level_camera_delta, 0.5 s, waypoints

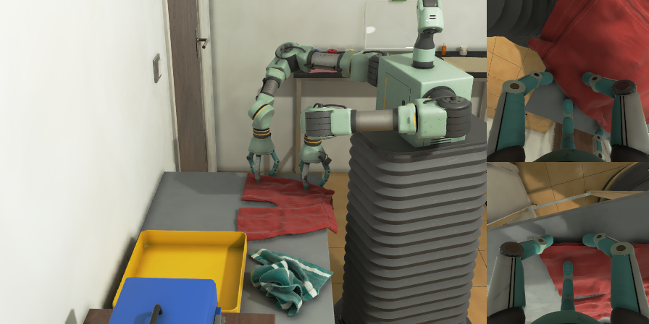R 39 1068 2036, -1 100 -3, 68 -2 -73, 54, tips 0 -35 146, 31 18 146, -30 17 146. L 212 1068 1962, -2 100 -4, -51 -4 -86, 54, tips 0 34 146, 30 -18 146, -31 -18 146. Base. Camera 1891, -1 45 89, 100 2 0

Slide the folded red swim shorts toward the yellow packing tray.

R499509499500500500501t500500500i500500500m500500500 L499508499500500500501t500500500i500501500m500500500 B500500500
